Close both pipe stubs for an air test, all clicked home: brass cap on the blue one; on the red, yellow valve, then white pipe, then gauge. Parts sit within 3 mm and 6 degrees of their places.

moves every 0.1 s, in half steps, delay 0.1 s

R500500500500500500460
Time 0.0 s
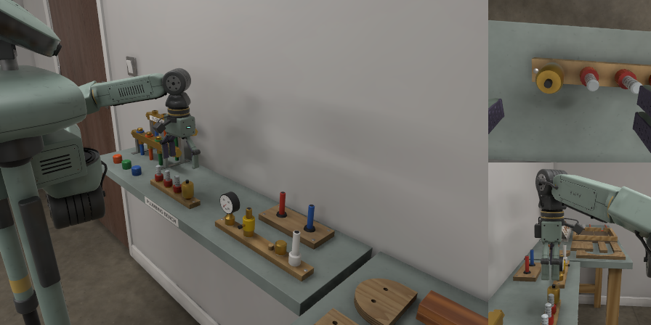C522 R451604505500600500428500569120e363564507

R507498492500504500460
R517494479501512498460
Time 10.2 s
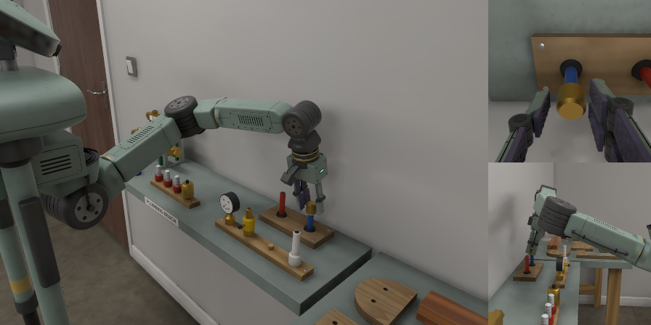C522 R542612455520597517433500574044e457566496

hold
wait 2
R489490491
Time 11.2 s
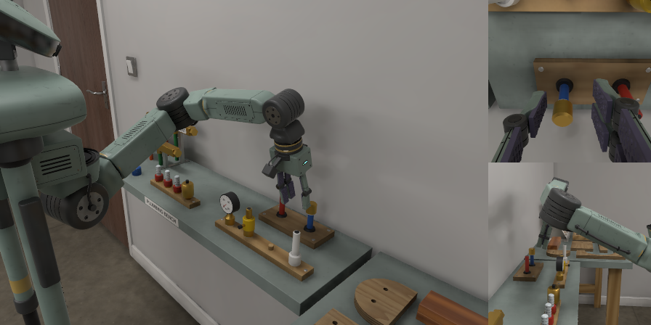C522 R529604448520596518432500574046e451559497

R399488489503498499500
R401492490503498499500
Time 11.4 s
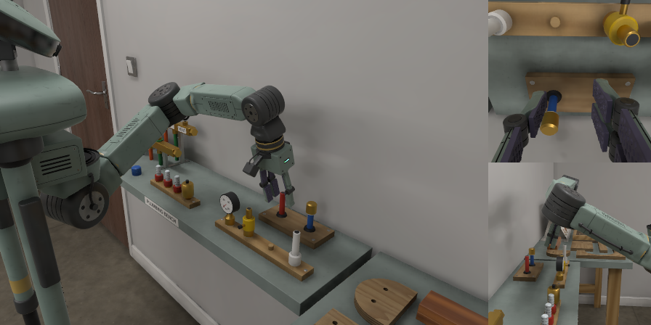C522 R521602446521596519432500573046e445557500

R405492490e452494524
R426494491502500501500e465498516
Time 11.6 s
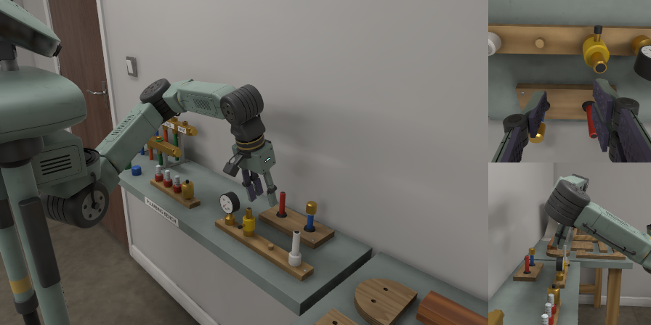C522 R507601445522595521431500573046e438555502

R450496495
R473498498
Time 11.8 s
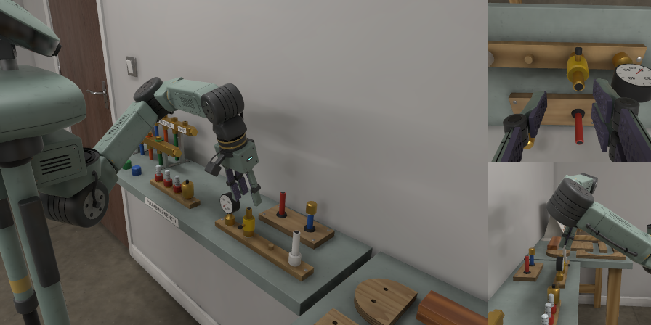C522 R501600444523595521431500573046e434555504

hold
hold
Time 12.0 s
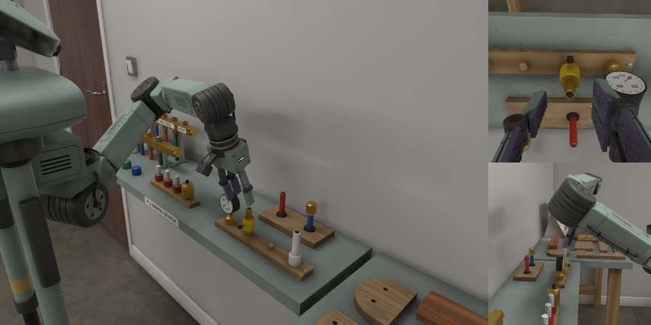C522 R496600443523595522432500573046e433554505

hold
R505516504
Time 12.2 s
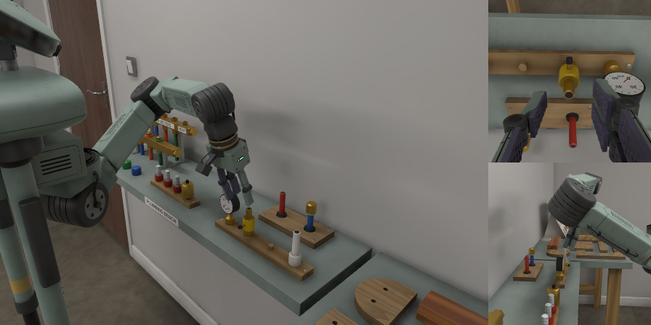C522 R496600443522595521431500573046e433554505

R508534507500502500500
R514558512
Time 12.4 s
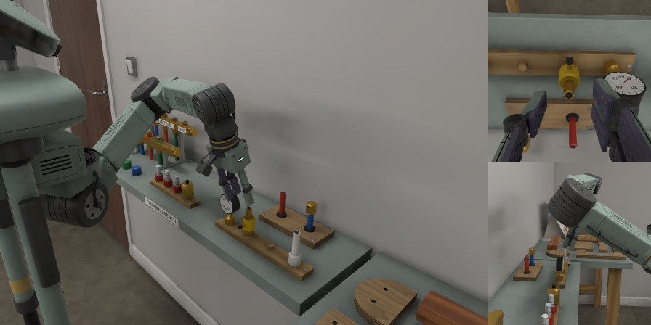C522 R496601444522595521431500573046e433555505

R519574516500502500500
R519576516
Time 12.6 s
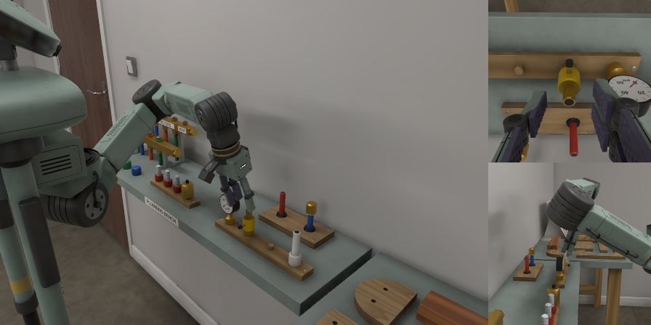C522 R497606445522595521432500573046e433557506

R516570515
R511552511
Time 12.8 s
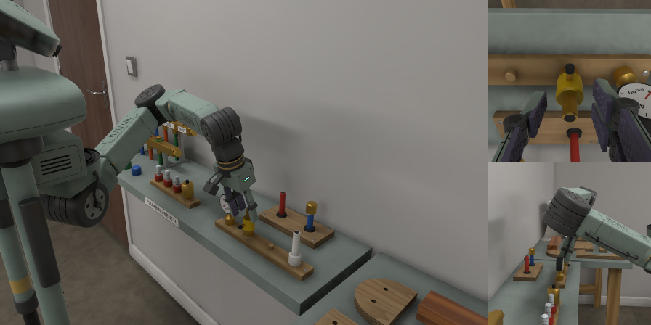C522 R500615447522595521432499574046e434561508

R508534507
R505516504
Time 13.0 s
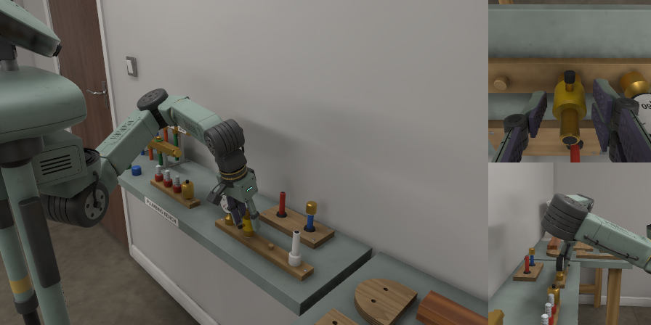C522 R501620448522595521432499574046e435564509

hold
hold
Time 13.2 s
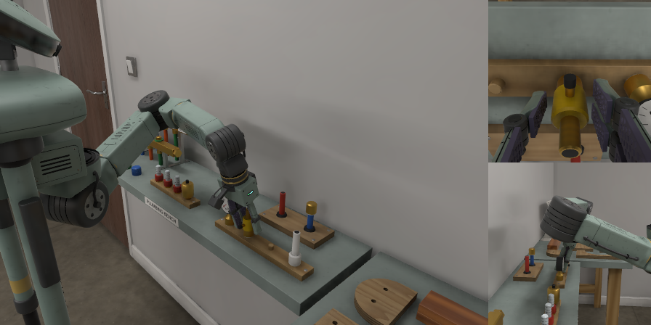C522 R501623449522595521433499574047e435565509

hold
R500500500500500500460
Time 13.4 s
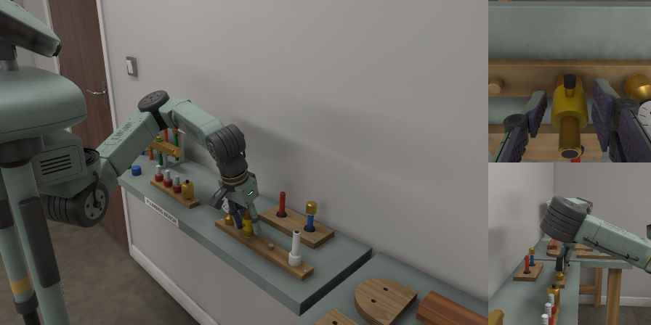C522 R501623449522595521433500574047e435565509

R500500500500500500460
R500500500500500500460
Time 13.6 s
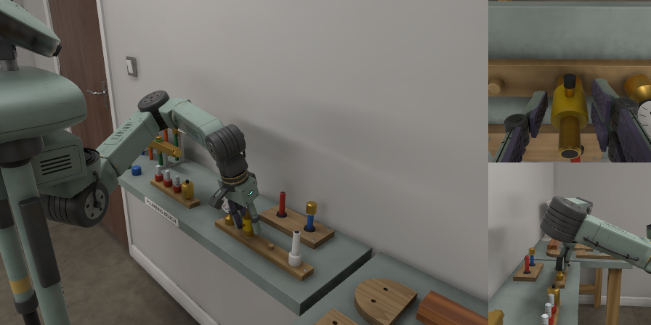C522 R501623449522595521433500574043e435565509

R500500500500500500461
hold
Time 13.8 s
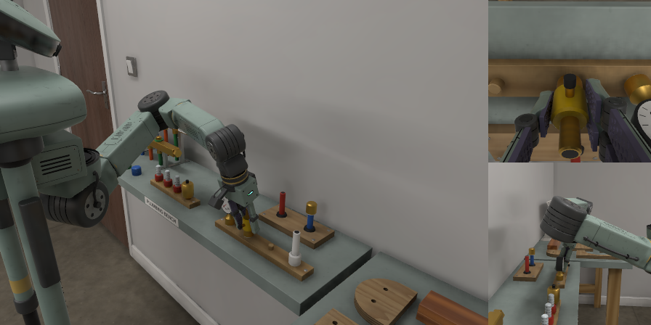C522 R501623449523595521433500574032e435565509

hold
hold
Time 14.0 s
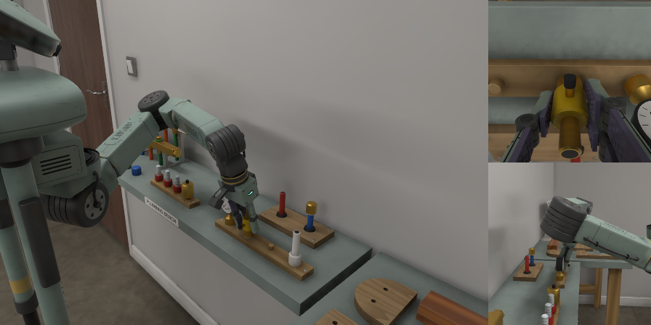C522 R501623449523595521433500574031e435565509

hold
R500490500
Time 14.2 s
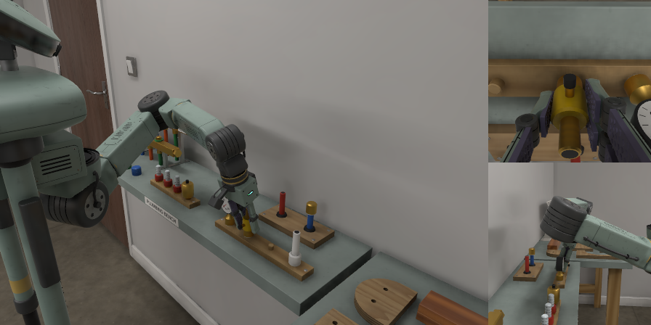C522 R501623449523595521433500574031e435565509

R500472500
R503448503
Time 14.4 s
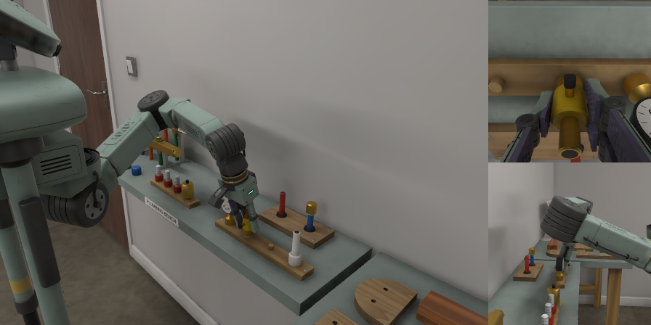C522 R501622449523595521433500574031e435564509

R510426508
R523420524
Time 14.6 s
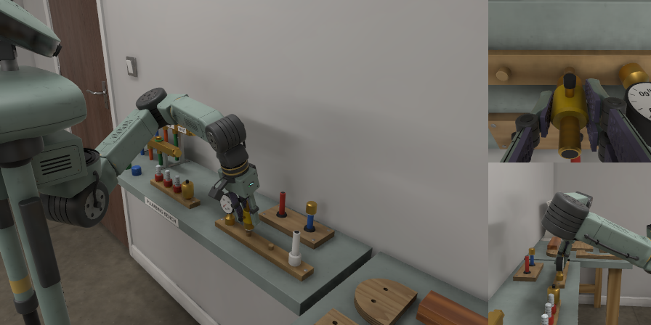C522 R502617449523595521433500574031e434563509

R539430542
R554448559
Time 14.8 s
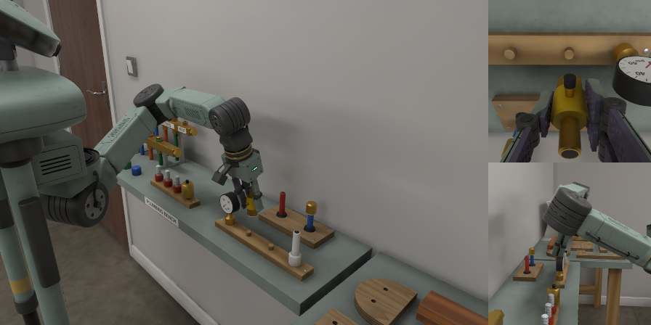C522 R505607452522595521433500574031e433560508

R564466567
R567476570
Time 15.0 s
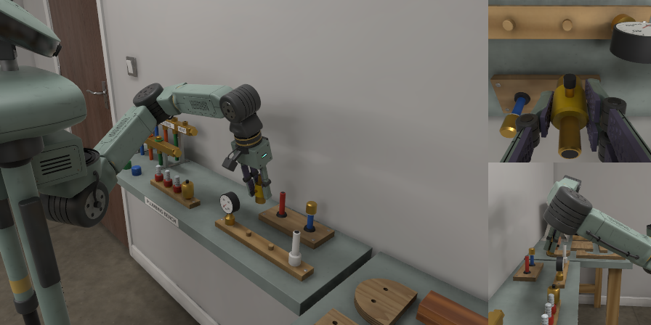C522 R511602459522595521433500574031e433559508

R565480568
R558482558
